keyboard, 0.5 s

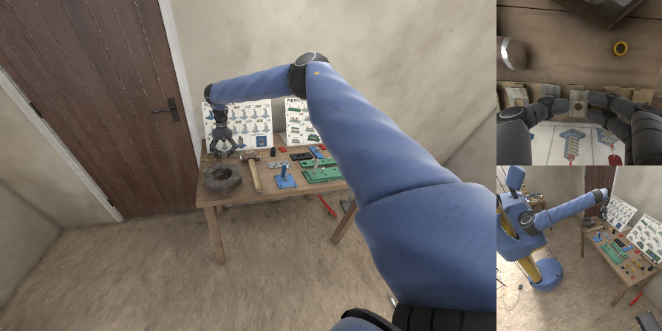R -145 560 816, -2 100 0, -99 -2 -17, 23, tips 0 -24 159, 15 21 160, -15 21 160. Base. Head -14 38. Camera 1379, 0 62 78, 100 0 0

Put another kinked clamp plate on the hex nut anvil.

> r67 s33 q33 x15
